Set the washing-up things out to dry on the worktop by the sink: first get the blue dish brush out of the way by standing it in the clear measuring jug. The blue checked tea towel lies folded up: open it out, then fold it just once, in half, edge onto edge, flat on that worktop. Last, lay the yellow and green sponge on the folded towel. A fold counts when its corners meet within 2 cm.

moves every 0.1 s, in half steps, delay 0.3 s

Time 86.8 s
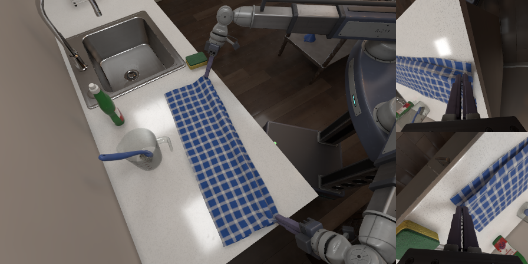C564 R504670403472587460476453415002e547616425 L557670253467586538526547416002e594616249

R511520504520500487500 L510520503483500485500
R510520503522500486500 L510518503482500484500
R508514504520502487500 L507514502483500485500
R505510504515502491500 L504508502487500490500
R504504502509500493500 L501504502491500492500
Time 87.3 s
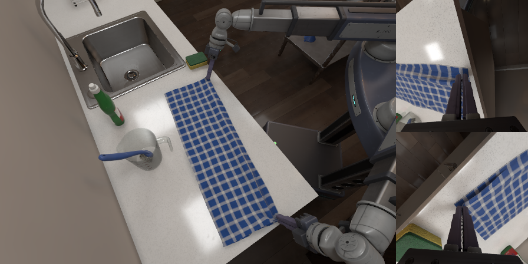C564 R506674403479593470473465410002e545616421 L559674254475593528530535411002e592616254

R501502502 L503502500
L501500502
hold
hold
R501500504500500500510 L502498499498500501510
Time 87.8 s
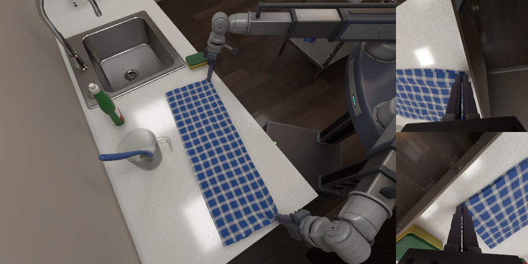C564 R507676404485597479471475408002e542615416 L560676254482596521532525409002e589615258

R502498506498500501523 L502498496500500500523
R503496510497500502500 L504496492502500503500
R505492514494500505538 L506492488506500505540
R506486518484500512500 L507484487513500513500
R505476516475500517523 L506476488519500518528
R505472514474500518500 L505472491522500521500
